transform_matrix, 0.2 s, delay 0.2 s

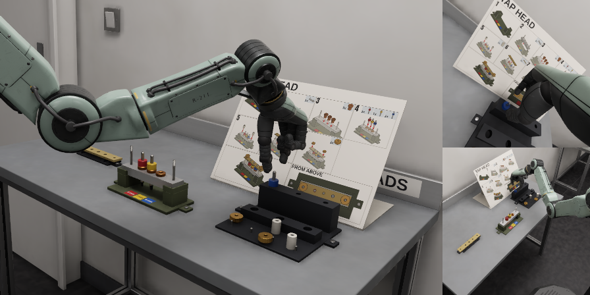R 747 -242 123, 6 1 -100, 99 11 6, 27, tips 19 24 149, 20 88 150, 8 52 89, -13 48 80. Camera -70 -858 453, 69 66 -29, 71 -71 6
matrix: -0.112 0.992 0.059 0.747 0.994 0.112 0.008 -0.242 0.001 0.059 -0.998 0.123; gripper: 0.027; thumb: 0.019 0.024 0.149; index: 0.020 0.088 0.150; middle: 0.008 0.052 0.089; ring: -0.013 0.048 0.080

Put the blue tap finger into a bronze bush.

matrix: -0.111 0.992 0.061 0.747 0.994 0.111 0.006 -0.240 -0.001 0.062 -0.998 0.118; gripper: 0.025; thumb: 0.019 0.027 0.149; index: 0.019 0.086 0.150; middle: 0.008 0.052 0.090
